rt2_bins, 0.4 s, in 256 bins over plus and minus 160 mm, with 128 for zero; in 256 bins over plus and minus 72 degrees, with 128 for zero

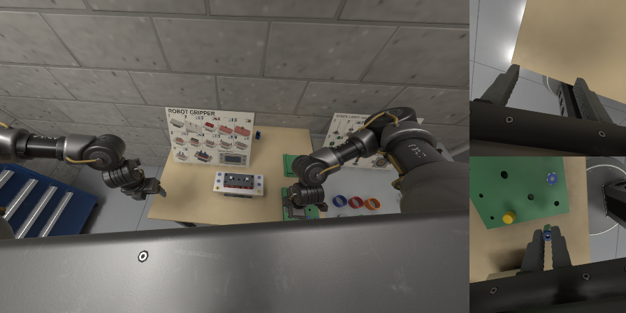R 259 -241 97, 0 0 -100, -99 14 0, 11. L 335 316 151, 0 0 -100, 0 -100 0, 76. Base. Camera 116 -5 794, 51 -3 -86, -6 -100 0

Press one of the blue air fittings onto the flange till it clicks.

0 192 179 141 128 128 128 255 128 128 128 128 128 128 79 128 128 128
